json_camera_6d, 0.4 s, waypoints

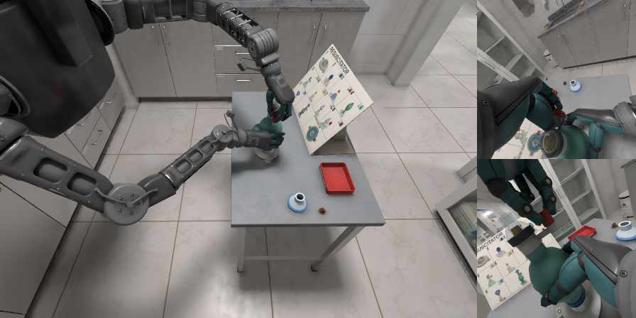R 121 -110 897, 47 -36 81, 86 40 -32, 86, tips 15 -4 125, 21 99 126, 4 95 126, -12 93 122. L 124 -144 780, -2 62 78, -65 -60 46, 13, tips 16 -33 124, 23 -60 125, 6 -61 125, -10 -41 59. Base. Camera 748, 0 -63 -78
{"right": {"position": [0.121, -0.110, 0.897], "rotation": [0.213, -0.842, -0.496, 0.857, 0.405, -0.319], "gripper": 0.086, "thumb": [0.015, -0.004, 0.125], "index": [0.021, 0.099, 0.126], "middle": [0.004, 0.095, 0.126], "ring": [-0.012, 0.093, 0.122]}, "left": {"position": [0.124, -0.144, 0.780], "rotation": [-0.756, 0.501, -0.421, -0.654, -0.599, 0.461], "gripper": 0.013, "thumb": [0.016, -0.033, 0.124], "index": [0.023, -0.060, 0.125], "middle": [0.006, -0.061, 0.125], "ring": [-0.010, -0.041, 0.059]}, "base": [0.000, 0.000, 0.000]}

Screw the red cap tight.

{"right": {"position": [0.121, -0.110, 0.898], "rotation": [0.211, -0.842, -0.496, 0.857, 0.403, -0.320], "gripper": 0.071, "thumb": [0.012, 0.018, 0.127], "index": [0.021, 0.094, 0.128], "middle": [0.005, 0.084, 0.126], "ring": [-0.012, 0.088, 0.122]}, "left": {"position": [0.125, -0.144, 0.779], "rotation": [-1.000, 0.003, -0.024, -0.018, -0.774, 0.633], "gripper": 0.000, "thumb": [0.017, -0.049, 0.118], "index": [0.022, -0.052, 0.122], "middle": [0.006, -0.053, 0.121], "ring": [-0.010, -0.042, 0.057]}, "base": [0.000, 0.000, 0.000]}
